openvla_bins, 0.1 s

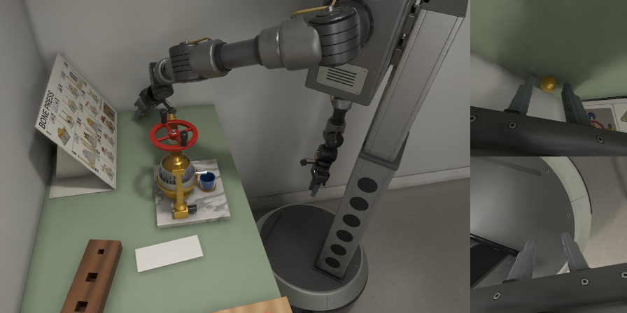R 362 162 1621, -20 85 50, 0 -51 86, 40. L -363 -174 1361, -52 36 77, -59 51 -63, 42. Base. Camera 1572, 6 -75 -66

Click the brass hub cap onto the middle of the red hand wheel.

128 128 128 128 128 128 92 128 128 128 128 128 128 5 128 128 128
